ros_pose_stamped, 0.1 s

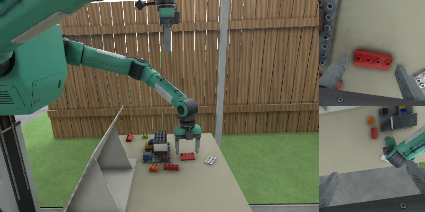R 578 6 504, 0 0 -100, 0 100 0, 110. L 664 95 38, 0 0 -100, 100 9 0, 79. Base. Camera 549 -773 521, -1 96 -29, 100 -1 -4
right_pose: {position: {x: 0.5783, y: 0.0063, z: 0.5038}, orientation: {x: 0.000, y: -1.000, z: 0.001, w: 0.001}}
right_gripper: {position: 0.1100}
left_pose: {position: {x: 0.6642, y: 0.0946, z: 0.0378}, orientation: {x: -0.676, y: -0.737, z: 0.001, w: 0.000}}
left_gripper: {position: 0.0792}
base: {forward: 0.0000, left: 0.0000, turn_left: 0.000}

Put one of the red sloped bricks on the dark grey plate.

right_pose: {position: {x: 0.5785, y: 0.0062, z: 0.5036}, orientation: {x: 0.000, y: -1.000, z: 0.001, w: 0.001}}
left_pose: {position: {x: 0.6657, y: 0.0938, z: 0.0226}, orientation: {x: -0.676, y: -0.737, z: 0.002, w: 0.001}}
left_gripper: {position: 0.0798}
base: {forward: 0.0001, left: 0.0000, turn_left: 0.000}
